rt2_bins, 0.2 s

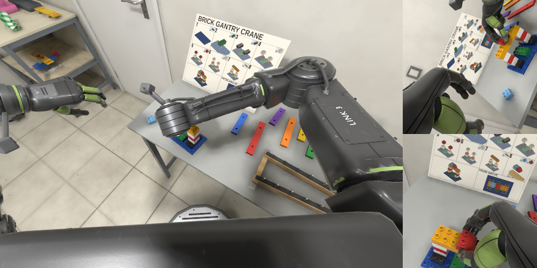R 440 46 918, 27 30 -91, 74 -67 0, 26, tips 15 26 124, 24 67 125, 7 67 124, -10 43 56, -22 42 51. L 427 306 1008, 46 -9 -88, -38 88 -29, 44, tips 15 -17 124, 24 -76 125, 6 -77 125, -10 -40 66, -21 -39 59. Base. Head -3 57. Camera 90 -1 1358, 54 -3 -84, -5 -100 0

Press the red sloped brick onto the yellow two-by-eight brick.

0 128 128 128 128 128 128 226 129 133 126 127 126 128 128 127 128 128 128 128 128 128 128 127 128 128 128 128 128 137 128 128 128 128 128 128 128 128 128 128 128 128 128 128 128 128 128 128 128 128
